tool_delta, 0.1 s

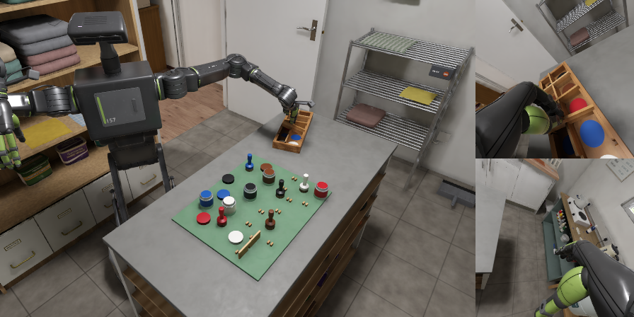R -594 527 703, 0 100 0, 34 0 -94, 96, tips 15 -12 123, 21 106 124, 4 106 125, -13 107 122, -28 104 102. L 262 827 1337, 2 100 8, -35 8 -94, 0, tips 15 -44 124, 23 -53 125, 7 -51 126, -10 -40 62, -21 -39 56. Base. Camera 908, 0 62 78, 100 0 0

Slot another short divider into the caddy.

R499500500 L499501508500500500500t500493498i500503499m499505498r500500501l501500501 B500500500
